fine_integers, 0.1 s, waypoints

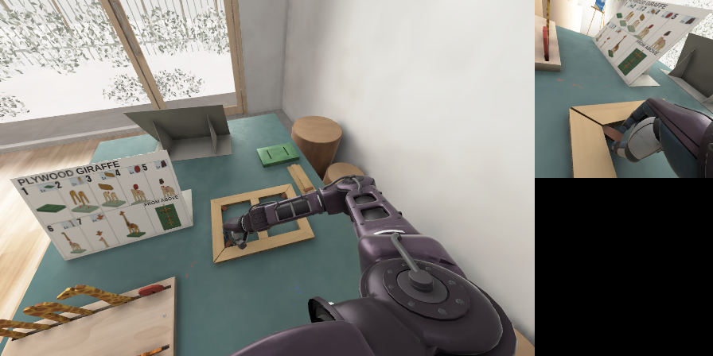R 416 -20 816, -13 23 -96, 84 54 1, 6, tips 12 26 104, 13 52 106, 6 37 60, -9 34 53, -18 33 48. Base. Head -24 48. Camera 123 -34 1445, 61 -27 -75, -41 -91 0
41644,-2004,81610,-13937,-25458,-2086,614,1241,2572,10440,1276,5233,10578,575,3658,5958,-855,3377,5290,-1767,3296,4759,0,0,0,-4205,8395

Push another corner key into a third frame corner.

41657,-2010,81615,-13991,-25560,-1965,1143,1257,2192,10485,1278,5618,10580,575,3657,5860,-849,3420,5338,-1729,3297,4798,-1,-6,-1,-4175,8395
